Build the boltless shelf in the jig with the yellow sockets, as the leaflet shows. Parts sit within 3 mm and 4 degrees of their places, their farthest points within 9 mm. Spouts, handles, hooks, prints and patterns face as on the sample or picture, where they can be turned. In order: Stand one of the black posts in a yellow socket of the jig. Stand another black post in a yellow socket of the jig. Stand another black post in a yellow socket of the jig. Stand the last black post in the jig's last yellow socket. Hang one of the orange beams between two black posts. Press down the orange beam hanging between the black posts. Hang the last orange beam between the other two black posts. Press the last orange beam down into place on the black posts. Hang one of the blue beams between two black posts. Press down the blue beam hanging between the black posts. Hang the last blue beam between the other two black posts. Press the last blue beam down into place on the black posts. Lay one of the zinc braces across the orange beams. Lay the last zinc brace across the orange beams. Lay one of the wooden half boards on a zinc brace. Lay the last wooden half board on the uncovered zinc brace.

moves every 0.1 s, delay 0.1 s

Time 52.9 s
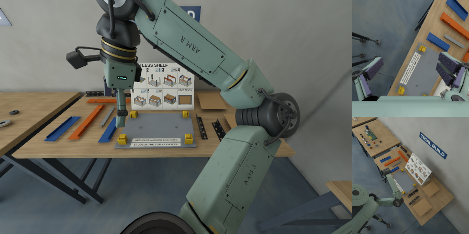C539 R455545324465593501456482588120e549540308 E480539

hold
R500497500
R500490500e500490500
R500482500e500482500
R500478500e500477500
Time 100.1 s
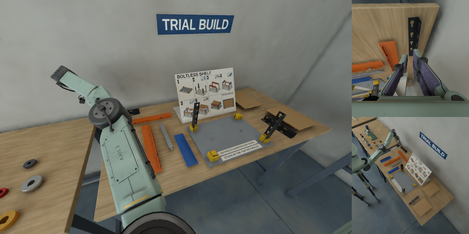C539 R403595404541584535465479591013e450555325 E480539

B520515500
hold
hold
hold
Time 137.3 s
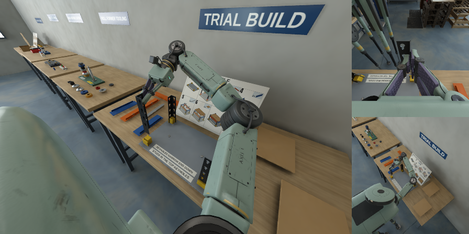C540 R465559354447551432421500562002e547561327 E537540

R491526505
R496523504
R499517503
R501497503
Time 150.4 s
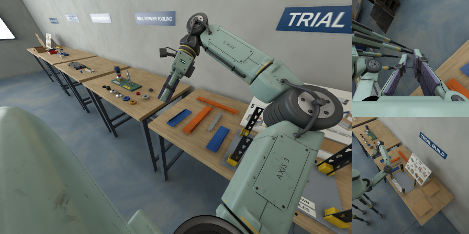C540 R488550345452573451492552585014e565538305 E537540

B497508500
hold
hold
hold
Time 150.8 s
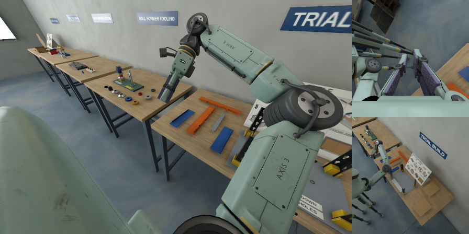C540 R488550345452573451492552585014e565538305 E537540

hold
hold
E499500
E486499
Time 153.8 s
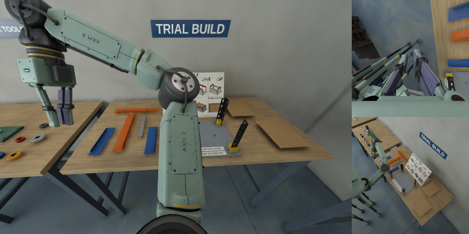C537 R418548320497591459529540587014e499532328 E496538

R506514535510528489500e505499499
R507517539510529490500
R508520542510528492500
R509523547510529493500e507505502
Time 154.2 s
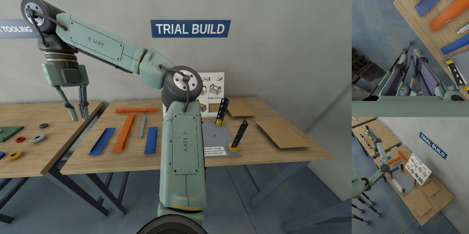C537 R420554333498596473567521571014e501530327 E496538

R508524548510528494500e505510505
R508526550510528495500
R509526549510527496500
R509528547509525498500
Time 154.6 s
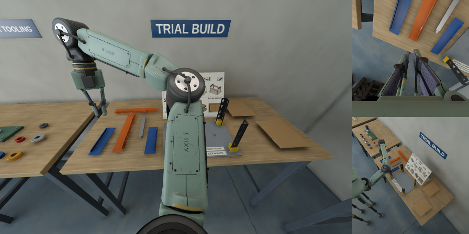C537 R424564353499599487592506540014e503532328 E496538

R507532543509522499500
R505539532507516499500
R503545521505510499500
R501550510502505500500
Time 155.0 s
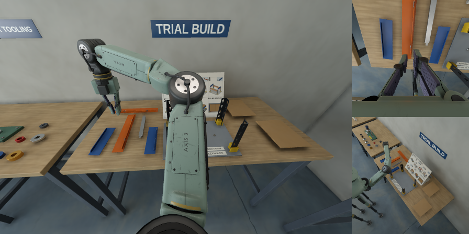C537 R428579372500600499600500508014e506537330 E496538

R501551504
R500547501
R500539500
R500528499
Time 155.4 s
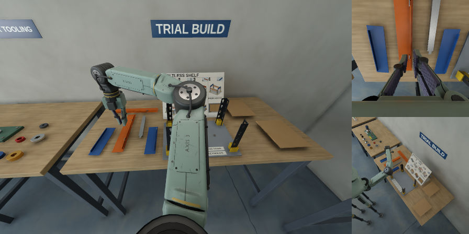C537 R428599373500600500600500505014e509545334 E496538

R500516500
R500508500
hold
hold
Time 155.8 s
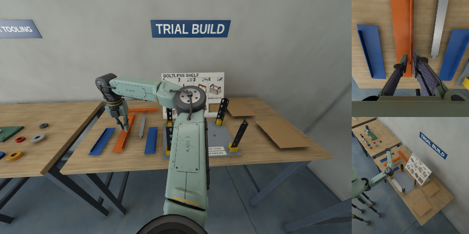C537 R428605373500600500600500505014e509547334 E496538

hold
hold
hold
R501499501
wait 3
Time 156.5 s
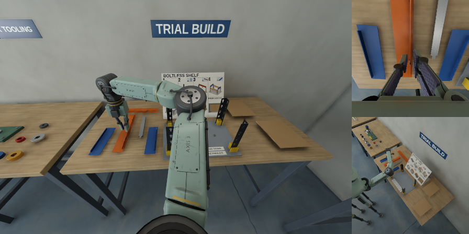C537 R428605374500600500600500505014e509547334 E496538

R499506500
R498512500
R498518500
R499521500501500500500
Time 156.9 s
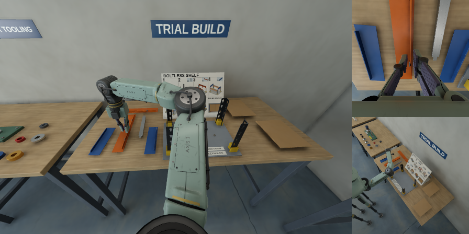C537 R428608374500600500600500505014e509548335 E496538

R499521499
R500518500
R500513500
R500508500
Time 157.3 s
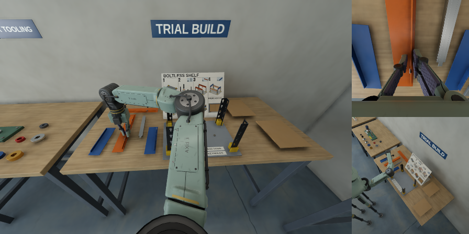C537 R427616374500600501600500505014e510551336 E496538

hold
R500502500
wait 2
R500502500500501499493
R500502500500501499493
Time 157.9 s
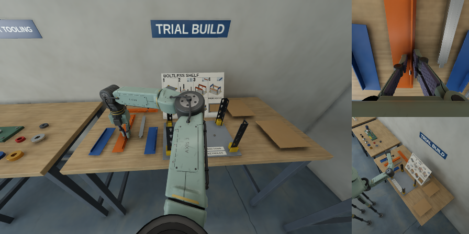C537 R427617374500600501600500505014e510552336 E496538

R500502500500500500493
R501502500500500500490
hold
hold
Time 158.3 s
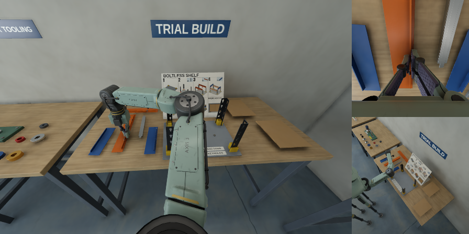C537 R427618374500600501600499504003e509552336 E496538

hold
hold
hold
hold
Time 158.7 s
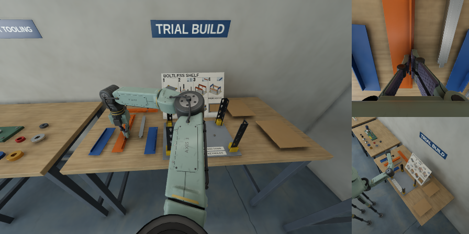C537 R428618374501600501600499504002e509552336 E496538

R500498500
R500493500
R500484500
R499475500
R499465500
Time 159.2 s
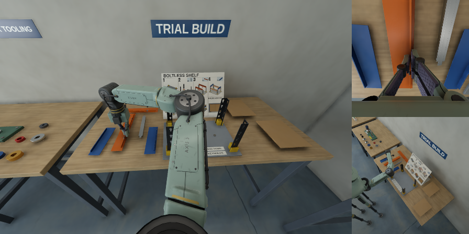C537 R428614373501600500600499504002e509551335 E496538

R500458500
R502452500
R504451501501498501500e499483493
R509450503502496502500e505493496
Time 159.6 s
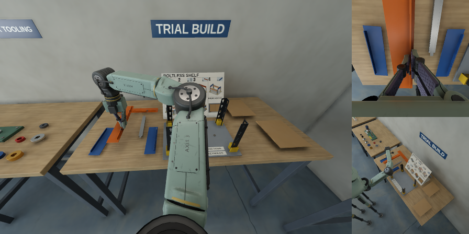C537 R428597373500600500600499505002e508544333 E496538

R517453506504493502500e513495496
R527458509506490503500
R534461511507487504500
R539463513509484505500
